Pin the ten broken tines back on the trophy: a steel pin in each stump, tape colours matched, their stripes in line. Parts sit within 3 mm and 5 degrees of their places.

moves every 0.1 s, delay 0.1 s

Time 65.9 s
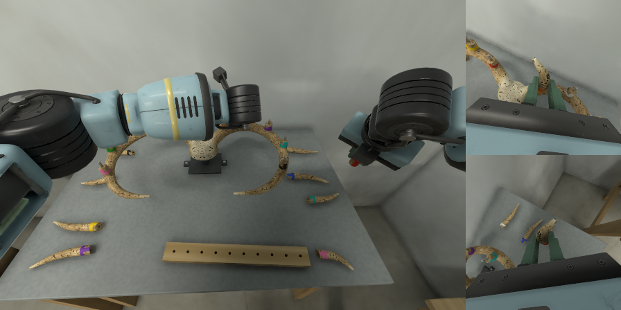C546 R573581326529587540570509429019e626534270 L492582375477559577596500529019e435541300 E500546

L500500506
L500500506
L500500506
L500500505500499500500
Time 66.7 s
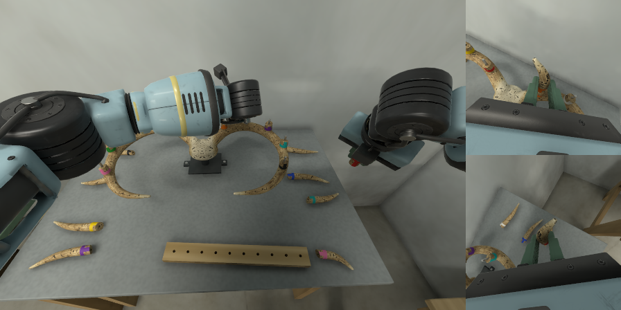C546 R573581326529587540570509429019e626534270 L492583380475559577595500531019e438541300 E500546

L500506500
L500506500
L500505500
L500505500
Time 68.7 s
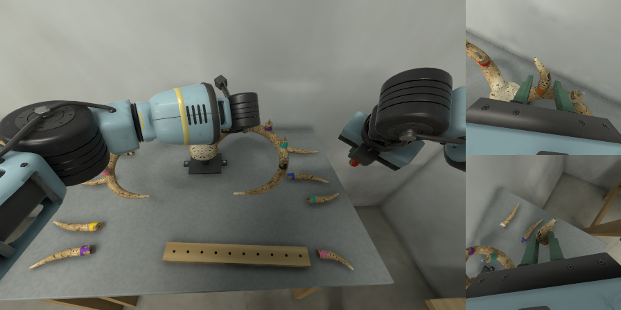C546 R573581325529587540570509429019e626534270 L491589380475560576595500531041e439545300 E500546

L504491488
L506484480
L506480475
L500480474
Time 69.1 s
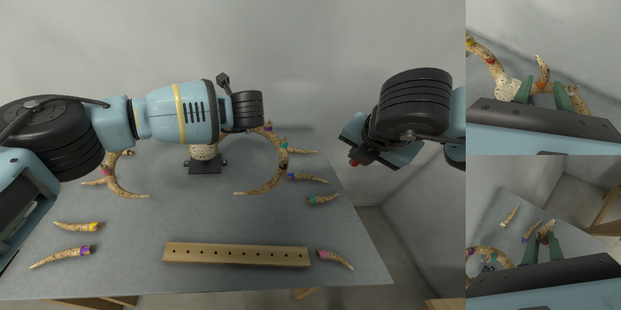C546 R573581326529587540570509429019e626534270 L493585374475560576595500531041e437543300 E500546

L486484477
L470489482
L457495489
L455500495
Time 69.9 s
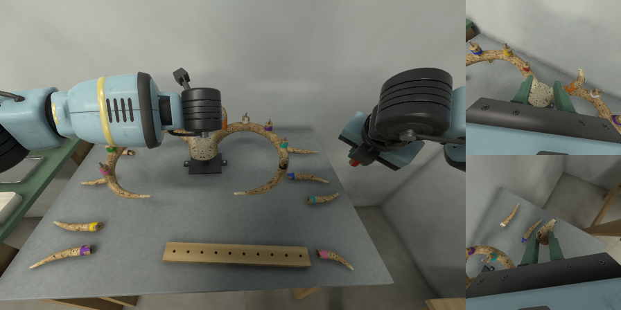C546 R573581326529587540570509429019e626534270 L472579364476560576595500531041e414537297 E500546

hold
hold
B501501502
B504505512
B510510527
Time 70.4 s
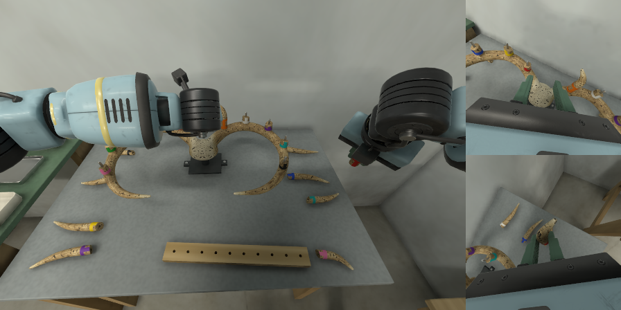C546 R573581326529587540570509429019e626534270 L472579364475560576595500531041e413537297 E500546

B516517543
B521522555
B524526564
B525529570
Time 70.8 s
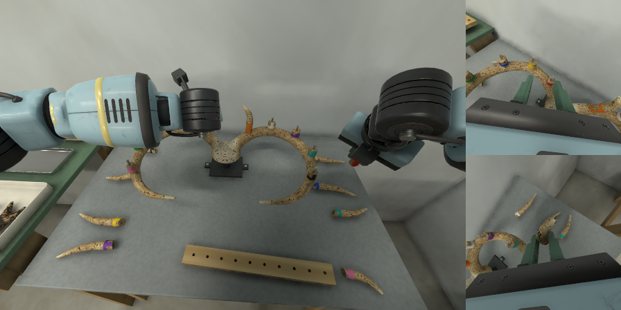C546 R573581326529587540570509429019e626534270 L471579364475560576595500531041e412537297 E500546

B525529571
B525528570
B523525563
B519521553
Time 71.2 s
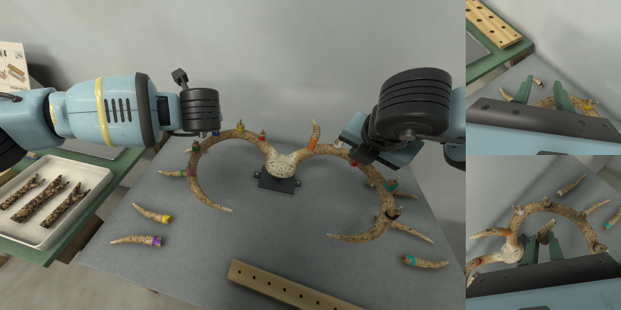C546 R573581325529587539570509429019e626534270 L472579364475560576595500531041e413537297 E500546

B514516540
B509510525
hold
hold
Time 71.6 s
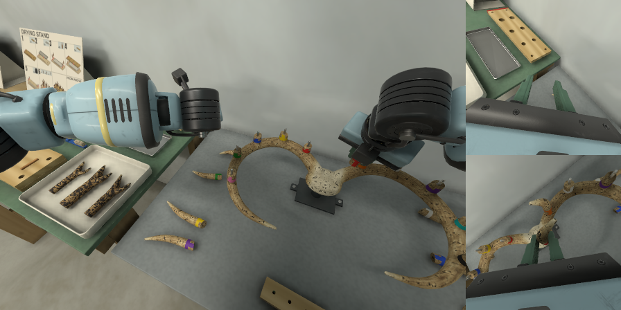C546 R573581325529587539570508429019e627534269 L472579364476560576595500531041e413537297 E500546

hold
hold
hold
hold
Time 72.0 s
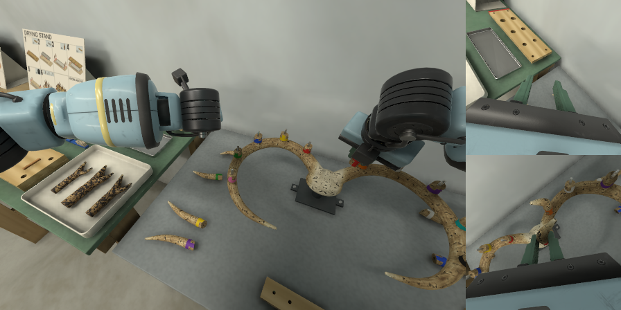C546 R573581326529587540570509429019e626534270 L472579364475560576595500531041e413537297 E500546

hold
hold
hold
R499500502
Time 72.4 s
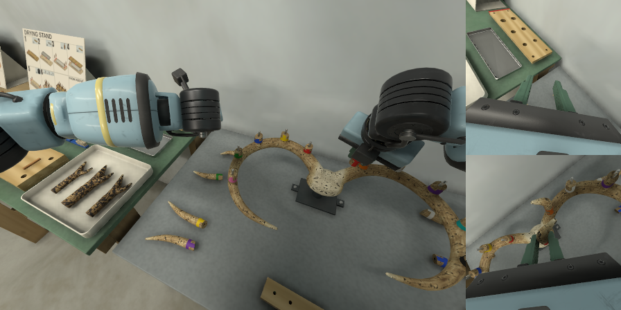C546 R573581326529587540570509429019e626534270 L472579364475560576595500531041e413537297 E500546

R493501509501499498500 L499503497498499498500
R487502517502498495500 L499507494496498496500
R479502527504497493500 L498510491493497494500
R474502534505495491500 L498512490491496492500
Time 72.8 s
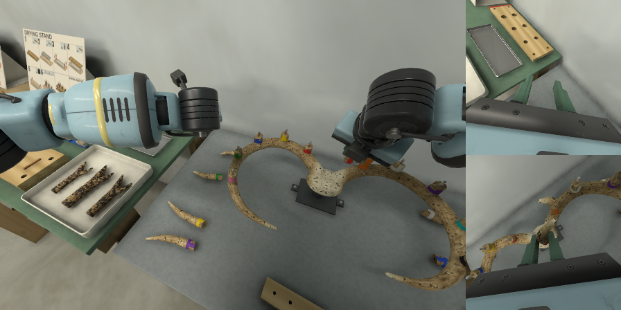C546 R570581329531586541571507430019e623534274 L471580363476562574595498532041e412538297 E500546

R472502537505495490500 L498511489491496492500
R474502535505495491500 L498511490492496492500
R478501528504496493500 L498509491493497494500
R484501520503497496500 L499507493495498496500
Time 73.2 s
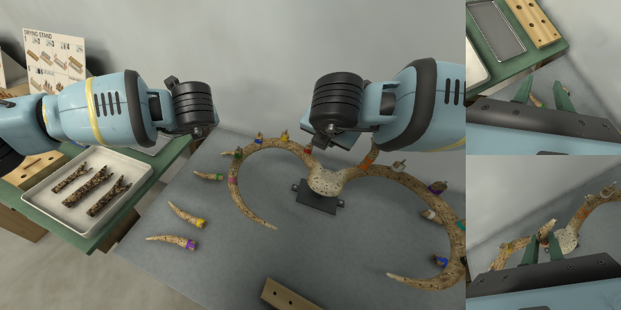C546 R559582344539578549577502436019e608534286 L471585359480574564592492538041e410541296 E500546

R492500510502498498500 L500504496
R498500504 L500502498499500499500
hold
hold
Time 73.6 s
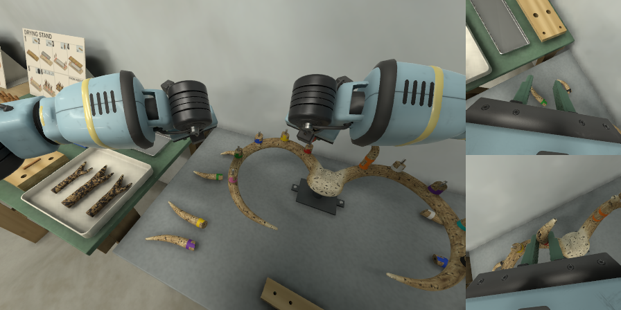C546 R555583350541575553579500438019e603534289 L470587357482577561591490540041e408542296 E500546

hold
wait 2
R501501500499502500500
R501503501498504499500
R501504501498503499500
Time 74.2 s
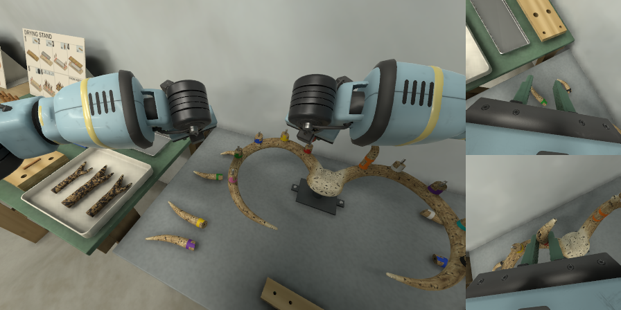C546 R555583350541575552578500437019e602534290 L470587357482578560591490540041e408542296 E500546

R501505501
R501505500
R500505500
R500505500
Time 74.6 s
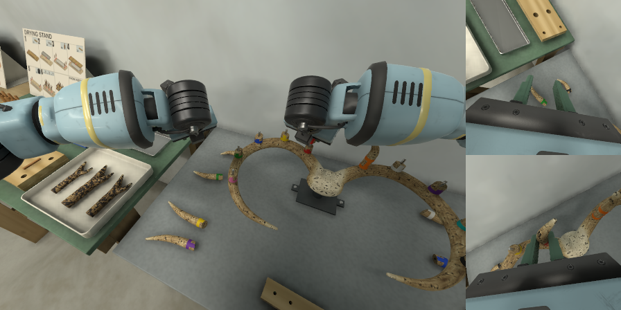C546 R556585350543575549576498435019e601535290 L470587357482578560591490540041e408542296 E500546

R500505501
R500505500
R500505500
R500505500
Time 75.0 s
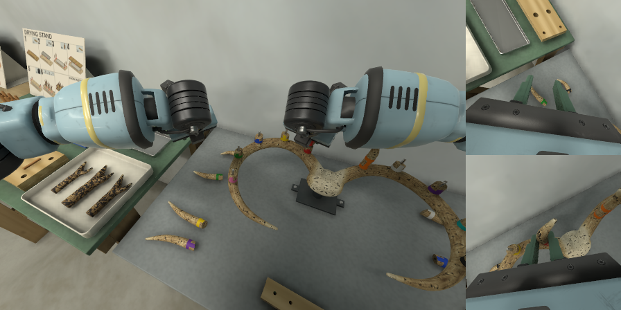C546 R556587350543575549576499435019e601536290 L470587357482578560591490540041e408542296 E500546

R500505500
R500505500
R500505500
R500504500
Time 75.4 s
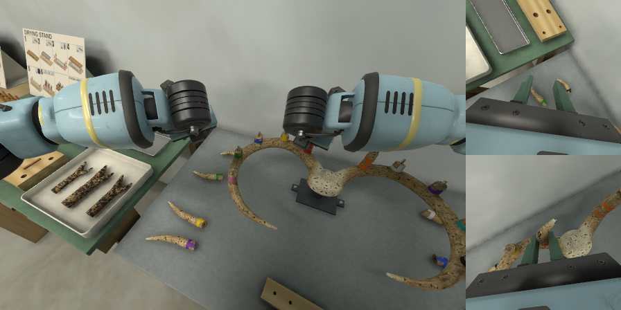C546 R556589350543575549576498435019e601537291 L470587357482578560591490540041e408542296 E500546

hold
hold
hold
R500501500500501500522
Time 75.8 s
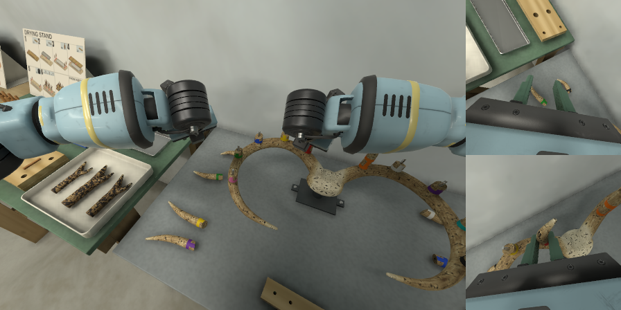C546 R555590350543575550576499435019e601537291 L470587357482578560591490540041e408542296 E500546

hold
hold
hold
R497494497 L500502498499499499500
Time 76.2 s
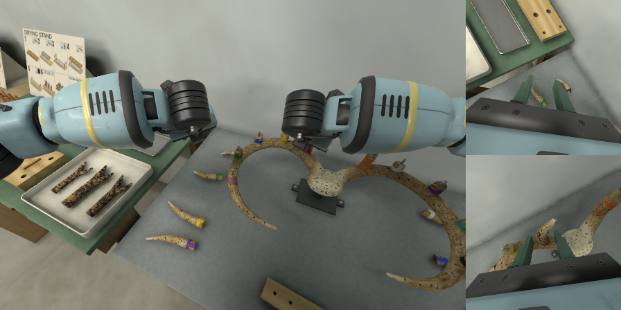C546 R556590350544575549576499435041e601537291 L470587357482578560591490540041e408542296 E500546

R492485491 L499505495497498497500
R488477484499501502500 L498509491494497495500
R488475479498503505500e500483498 L498512488492497493500
R496476476498505509500e509477492 L499513486491496491500
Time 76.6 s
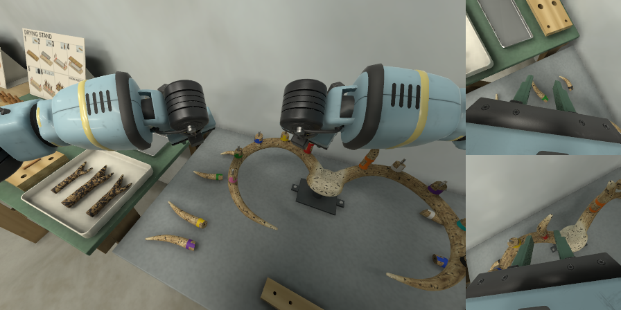C546 R552583345543577548575500434041e600535291 L470590354484582555589488544041e407543295 E500546

R509479471497508513500e524482484 L499514486490496491500
R521483467496510516500e536491476 L499513487489495491500e495503498
R529486465496511517500 L499513487489495490500e491510496
R535488465496510516500 L499512486490496490500
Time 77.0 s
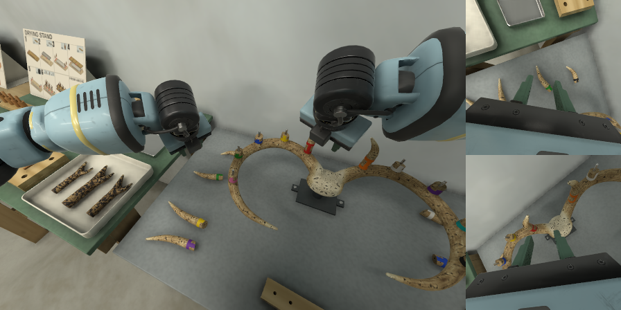C546 R557575333532586540565511425041e609528285 L469596348492591541584484552041e404546294 E500546

R539488465496510516500 L499512486490496490500
R542491465496510516500 L499513486489495491500
R544493467496510516500 L499513486489495491500
R545495469495510516500 L499513486490495491500
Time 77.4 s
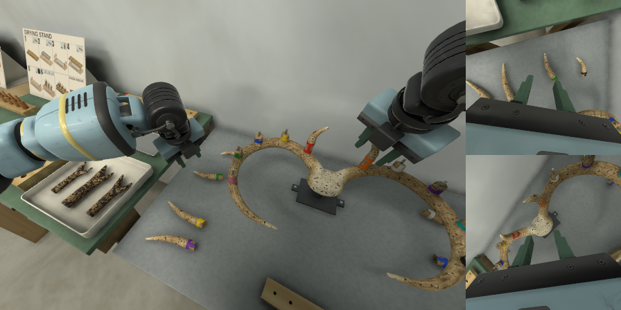C546 R573570318516593532550520416041e629530266 L469601342504596526577481560041e399551291 E500546

R545497471495510516500 L498514485490496491500
R545500473496510516500 L498514484490496490500
R547502474496510516500 L498514484489495490500
R546505475496510516500 L499514484489495491500
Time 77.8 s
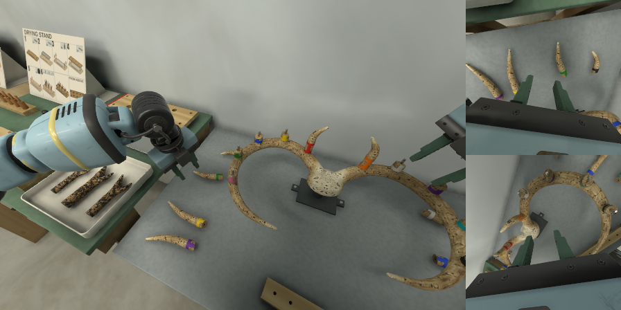C546 R593569305497597525531525408041e642537239 L468607335516598512570480568041e395556288 E500546

R544508478496510516500 L499513485490495491500
R541512481496509516500 L499513485490496490500
R538516482496510516500 L498512486489496490500
R535520483496510516500 L499512486489495491500
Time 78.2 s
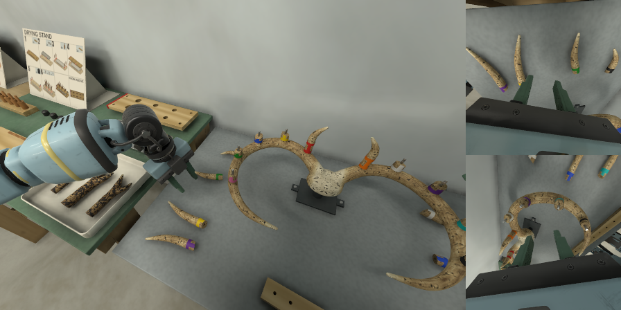C546 R611573296477595521511525404041e646542216 L468612329530595499562482576041e390561284 E500546

R531524485496510516500e497508471 L499511487490495491500
R528528486496511516500e497508476 L500510488490496490500
R525531487496511516500e497506479 L499509488489496490500
R523534488497510516500e497503483 L500507489489495491500
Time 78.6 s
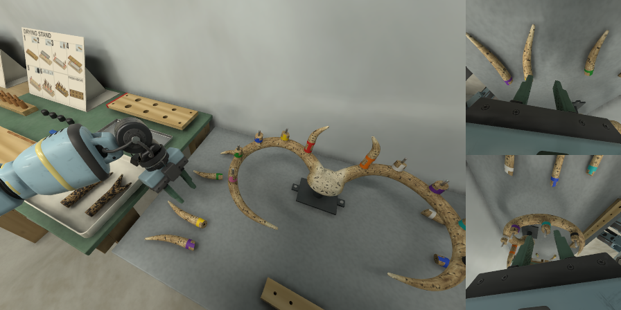C546 R625585289455587522488518402041e644545200 L467617323545588485554487583041e386568279 E500546

R520539488497510516500e498503489 L500509489489495491500
R519543489496511515500e499504493 L499508490490496491500
R518546489496511515500e500505499 L499507490490496490500e497506495
R517548489497509514500e501505505 L500507490490495490500e495510490
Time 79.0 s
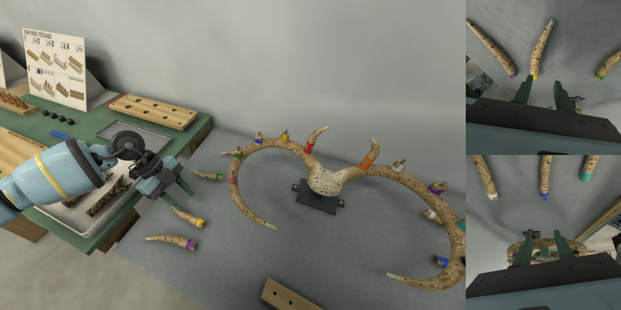C546 R633601284442577525471509405041e643546197 L467620319556580477547492588041e384571276 E500546

R516549490498508512500e502504511 L499508490491495491500
R513544492498506508500e502504515 L499509489492497493500
R509534494499504505500 L499506492494498495500
R506521497500502503500 L500503495496498497500
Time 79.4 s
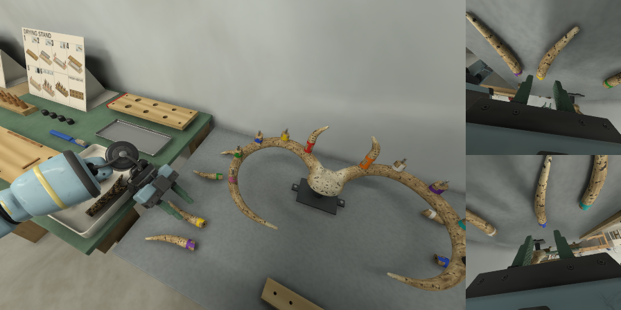C546 R639620280433568529461501408041e644548201 L467623314566569471541499591041e382576271 E500546

R503510498 L500503497
hold
hold
hold
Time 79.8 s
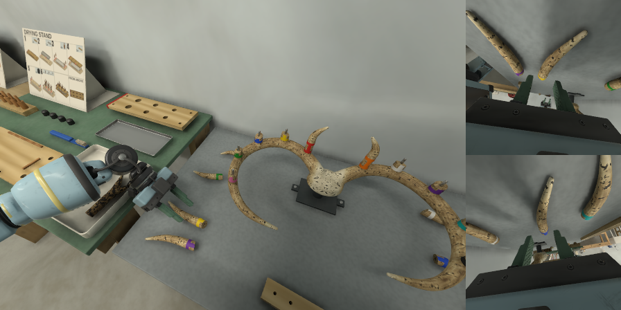C546 R640624279432567530459500409041e645549205 L467624313568567470540500592041e382577270 E500546

hold
R490509504500501500500 L509509496
R481518508500502500500e503493512 L518518492500500499500
R478522510e503492518 L522522490
R480520509499501500500e502495517 L519519492
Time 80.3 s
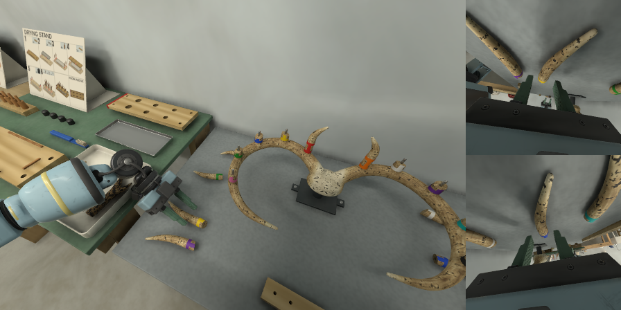C546 R635629282433567531458500409041e645547209 L472629311568567470540500592041e384580271 E500546

R488512505500501500500e501498509 L512512494
R496503502
hold
hold
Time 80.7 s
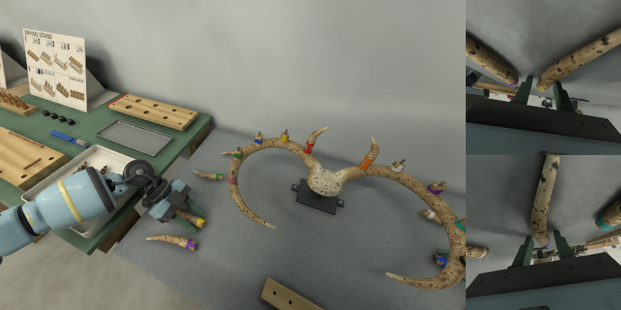C546 R631633283433567532457500410041e646547211 L475633310568567470540500592041e386582271 E500546

hold
R498502501500500500460 L502502499500500500460
hold
hold
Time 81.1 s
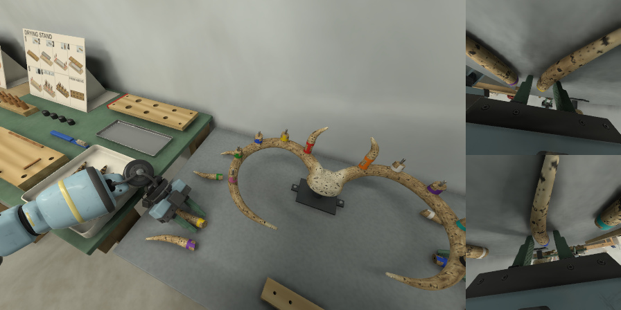C546 R631633283433567531458499409032e646547212 L475633310568567470540500592041e386582271 E500546

hold
hold
hold
R500499501 L501495501
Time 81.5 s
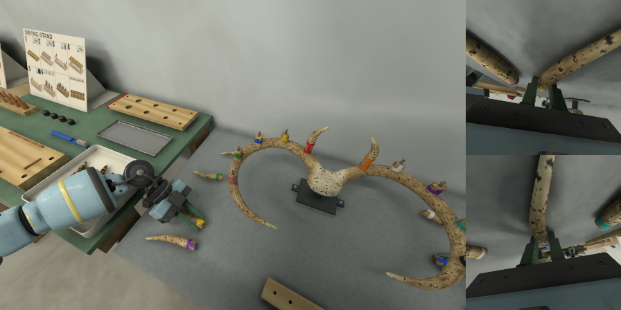C546 R631633283433567531458499409021e646547212 L476633309568567470540500592022e386582271 E500546

R500493500 L501484501501500500500
R500484498 L500472504505503501500
R502477496501499497500 L499467507510508503500
R503473497502497495500 L501466512514511504500
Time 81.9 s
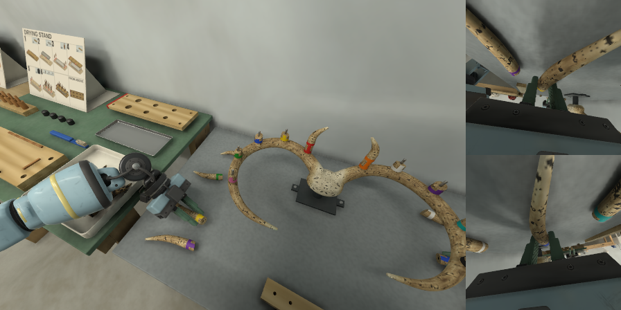C546 R631629283433568531458500409021e645546208 L476625310567569471543496590022e385579272 E500546

R504471500502495492500 L503465516515512504500
R505470504502494491500 L504464519515512504500
R505471506503494490500 L504464521514511505500
R505472507503495490500 L506465522515511505500
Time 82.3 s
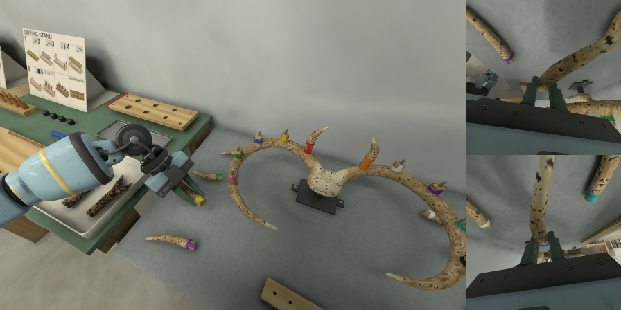C546 R633616284440574529465508407021e644543201 L477610317557578477559481579022e387571278 E500546

R504472508503495490500e499499495 L508466522515512504500
R502472509503495491500e499500496 L510467522515512504500
R500472511504495491500e500500499 L511469523515511505500
R498472512504495490500 L514470521515511504500
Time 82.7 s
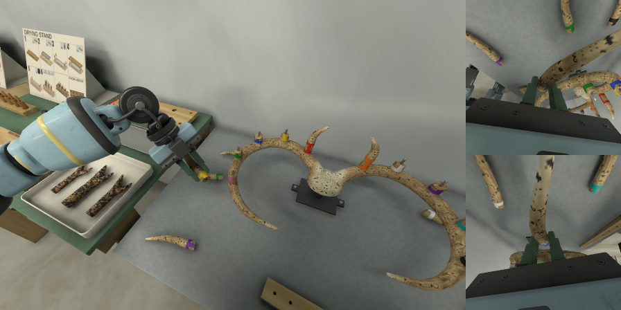C546 R634604287449581529473517405021e644542199 L481595327549586486573469562022e394562286 E500546

R494471513504495490500 L516472520515512504500
R490474512503495490500 L518477518515512504500
R486475513503495491500 L521478517515512504500
R483477513503495491500 L523481516515512504500
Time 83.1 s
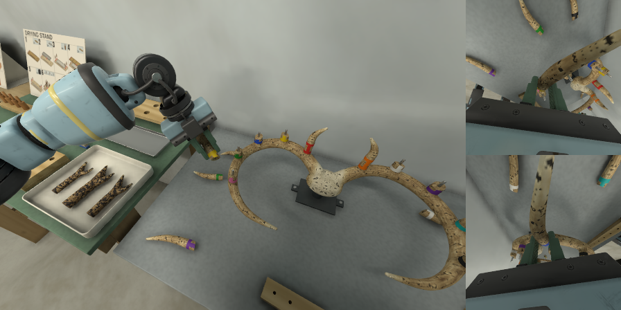C546 R630592294460587530485526405021e644542200 L489584337541591499585462537022e405552294 E500546

R480480514503494490500 L525484515515512504500
R477485514503494490500 L526487513515512503500
R476489513503494490500 L527489513515512503500
R475493512502494491500 L527491512515512503500
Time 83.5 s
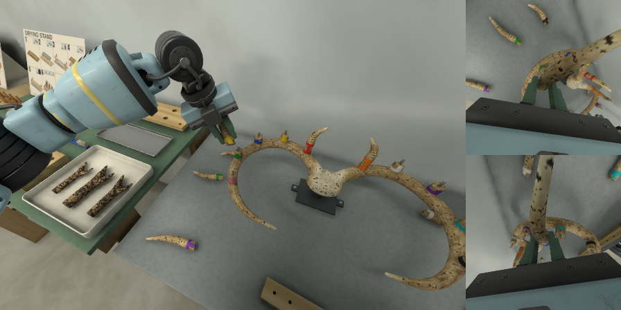C546 R622585299469590531496531405021e645541204 L498578342537592510591461516022e413548297 E500546

R476496512501494491500 L527493511515512504500
R476499512501494490500 L526496510515512504500
R477502512501494490500 L526497510515511503500
R477504511501494490500 L524499510515511503500
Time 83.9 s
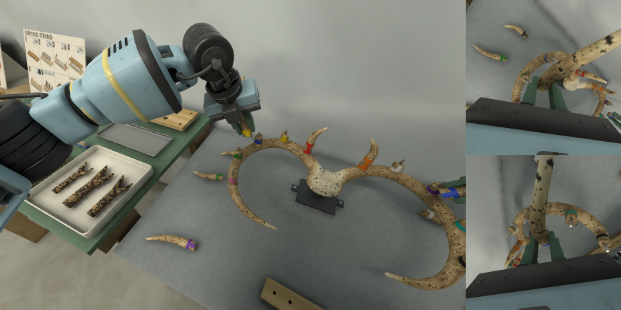C546 R610584305481594530511532406021e646541216 L511576347535590526594467488022e424544300 E500546

R476506512501494490500 L524500510515512504500
R475507512501494490500 L523501510515512504500
R474509513500494491500 L523502511515512503500
R474509514500494491500 L523503511514512503500
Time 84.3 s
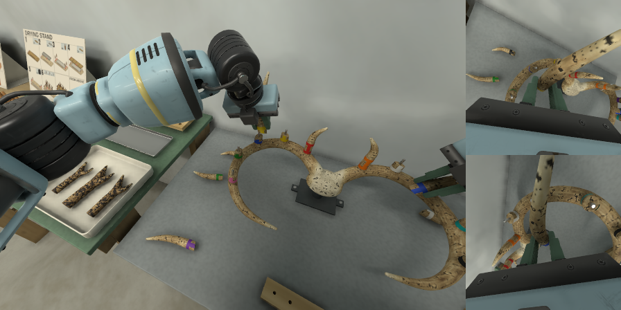C546 R601587309491595530523531408021e645542225 L520576351536586537591476468022e430543300 E500546

R473510514500495492500 L524504511514512504500
R475510513501496493500 L525506512515512504500
R477510512501497495500 L526507513515512504500
R482508509501498496500 L525508512513510503500
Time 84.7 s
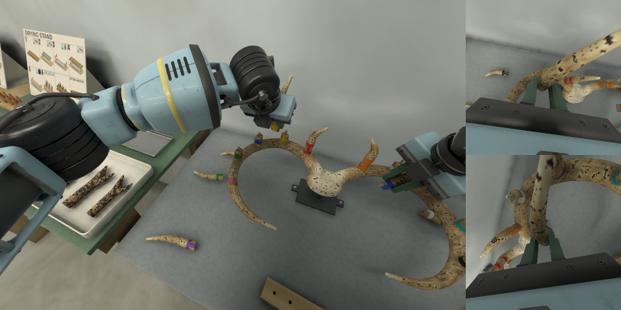C546 R590591315499595530533528410021e643544240 L531578356539579548585490448022e437543301 E500546

R487506507 L523507510510508502500
R492503504500499499500 L516505507506505501500
R496501501 L507502503
L501500501501500500500
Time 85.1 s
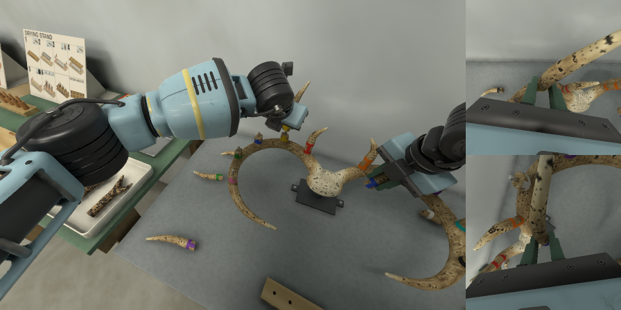C546 R585593317502595530535528411021e640546247 L539581360542574553579500439022e445545300 E500546

hold
hold
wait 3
L500500501
L501500503
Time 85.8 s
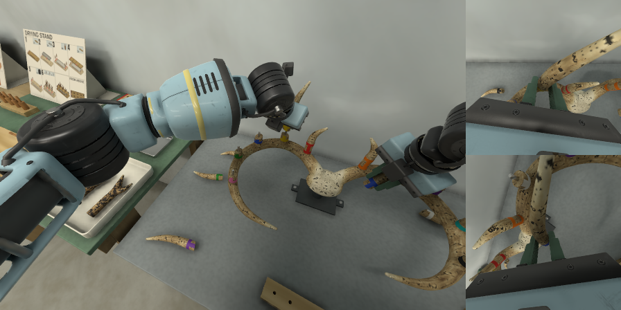C546 R585593317502595530535528411021e640546248 L539581360542573554579500439022e445545300 E500546

L503500504499501499500
L504501504
L503502504
L501503502
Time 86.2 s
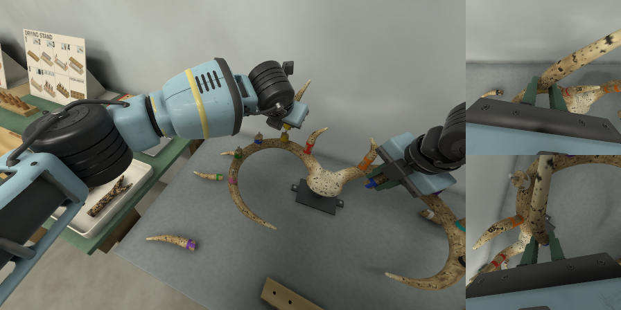C546 R585593317502595530535528411021e640546248 L540581362543573553579499438022e447545300 E500546

L500504501
L500505500
L500505500
L500505500
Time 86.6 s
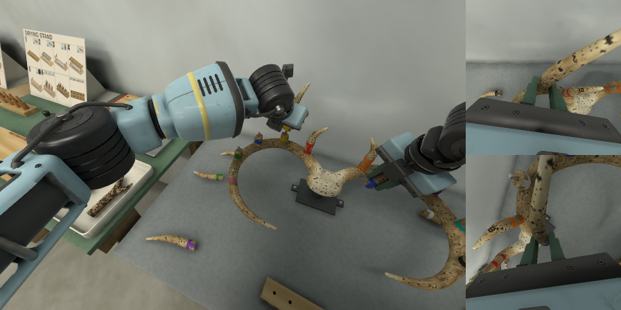C546 R585593317502595530535528411021e640546248 L541583362543573553579499438022e447546300 E500546

L499505500
L499505500
L500505500
L500505500
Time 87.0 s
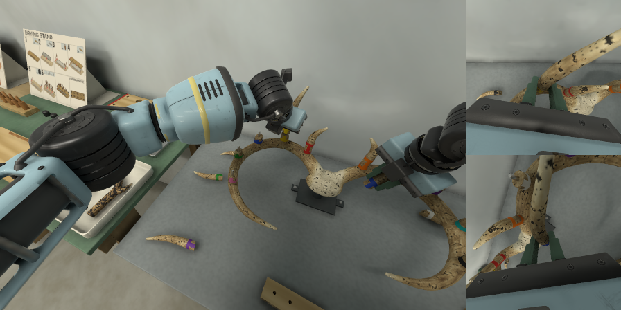C546 R585593317502595530535528411021e640546248 L540585362543573553579499438022e447547300 E500546

L500505500
L500505500
L500504500
hold
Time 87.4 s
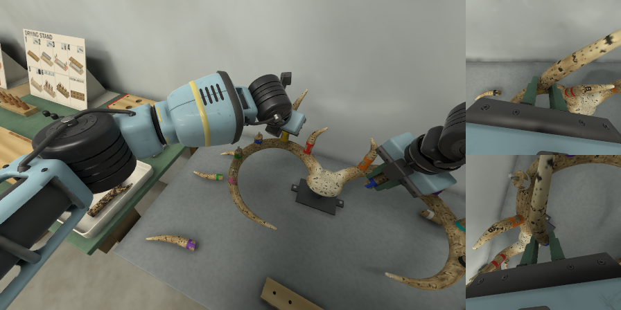C546 R585593317502595530535528411021e640546248 L540587362543573553579499438022e447548300 E500546

L500501500
hold
hold
L500501500500500500519
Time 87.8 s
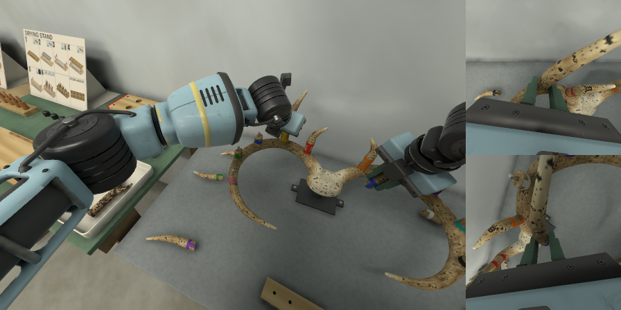C546 R585593317502595530535528411021e640546248 L540588362543573553579499438022e447549300 E500546

hold
hold
hold
R498499502500499499500 L498496498
